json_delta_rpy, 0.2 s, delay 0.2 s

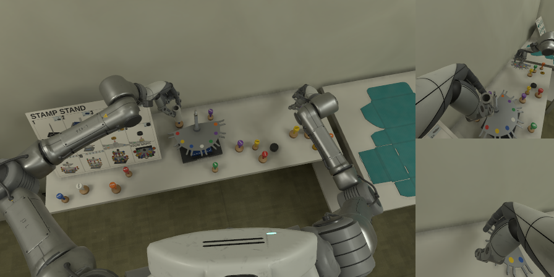R 667 -494 91, 24 32 -91, 78 -62 -1, 26, tips 14 21 134, 16 81 136, 7 47 80, -11 44 71. L 619 2 301, -27 -35 -90, -78 63 -1, 10, tips 16 -32 134, 16 -69 135, 7 -48 68, -11 -46 60. Base. Camera 81 28 1144, 43 -11 -90, -25 -97 0

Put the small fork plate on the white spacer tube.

{"right": {"position": {"x": -2.8, "y": -39.9, "z": -14.9}, "rotation": {"roll": -1.2, "pitch": 0.6, "yaw": -7.1}}, "left": {"position": {"x": 5.6, "y": -18.6, "z": 1.3}, "rotation": {"roll": -0.1, "pitch": -0.1, "yaw": -0.2}, "grip": 0.00}}
